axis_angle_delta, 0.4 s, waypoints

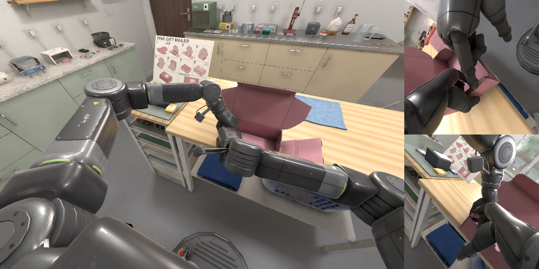R 427 115 920, 21 18 -96, 90 35 26, 73, tips 15 -12 123, 17 107 123, 6 43 74, -10 41 66, -21 40 59. L 526 128 882, 16 14 -98, 6 99 15, 1, tips 20 -32 124, 25 -50 121, 6 -46 64, -10 -44 55, -23 -41 51. Base. Head 24 44. Camera 99 35 1353, 61 29 -74, 41 -91 -3

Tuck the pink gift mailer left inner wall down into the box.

right position: -0.1 -0.2 -1.7; rotation: -0.46 0.78 -0.43 1.4; gripper: 5.9; thumb: 0.0 0.1 0.0; index: -0.3 -1.1 0.3; middle: 0.0 0.0 0.0; little: 0.0 0.0 0.0
left position: -0.3 0.2 -0.4; rotation: -0.48 0.88 0.03 0.8; gripper: 0.0; thumb: 0.6 -3.5 -1.6; index: -0.5 1.1 -0.5; middle: 0.0 0.1 0.0; ring: 0.0 0.0 0.1; little: 0.0 0.0 0.0
base: 0.0 0.0 0.0
